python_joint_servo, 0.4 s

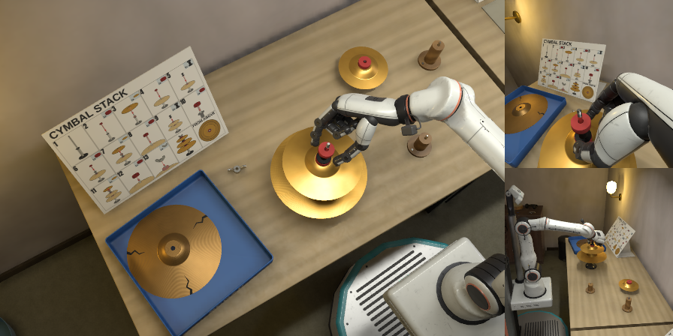R joints 3 -11 111 33 65 -42, 537 180 242, -11 60 -79, 98 22 3, 27, tips 21 32 177, 21 101 179, 9 61 105, -14 57 94, -31 56 84. Torso joints 341. Camera 253 585 1335, 29 -20 -94, -55 -83 0
arm.servo_j([0.052, -0.200, 1.945, 0.571, 1.134, -0.725])
arm.gripper.move(0.027)
arm.move_thumb(0.021, 0.032, 0.177)
arm.move_index(0.021, 0.101, 0.179)
arm.move_middle(0.009, 0.061, 0.105)
arm.move_ring(-0.014, 0.057, 0.094)
arm.move_little(-0.031, 0.056, 0.084)
torso.move(0.341)

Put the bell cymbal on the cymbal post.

arm.servo_j([0.127, -0.179, 1.831, 0.499, 1.279, -0.744])
arm.move_thumb(0.022, 0.032, 0.177)
arm.move_index(0.021, 0.100, 0.179)
arm.move_middle(0.009, 0.061, 0.106)
arm.move_little(-0.030, 0.056, 0.084)
